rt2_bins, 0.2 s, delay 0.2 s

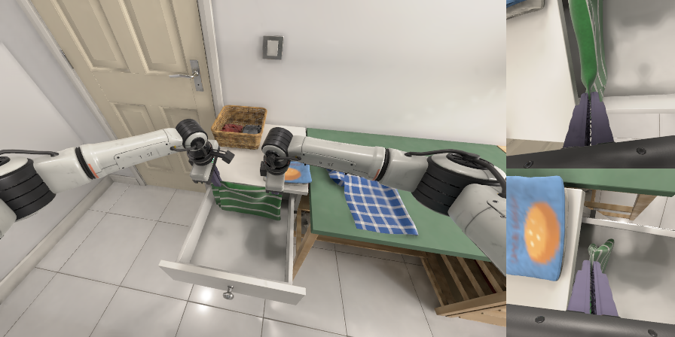R 553 -77 829, 25 -8 -96, -95 15 -26, 3. L 588 129 828, 25 -8 -96, -95 15 -26, 3. Base. Head 0 45. Camera 152 0 1337, 71 0 -71, 0 -100 0

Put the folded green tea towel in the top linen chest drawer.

0 126 128 121 128 128 128 255 126 128 121 128 128 128 252 128 128 128 128 128
